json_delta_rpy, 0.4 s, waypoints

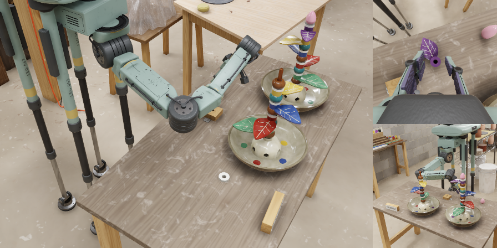R 499 315 75, -48 16 -86, 33 94 0, 48. Base. Camera 1083 -851 998, -40 63 -67, 84 55 0

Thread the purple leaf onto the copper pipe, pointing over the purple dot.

{"arm": {"position": {"x": -0.2, "y": 3.3, "z": -45.0}, "rotation": {"roll": 0.0, "pitch": 0.0, "yaw": 0.5}}}
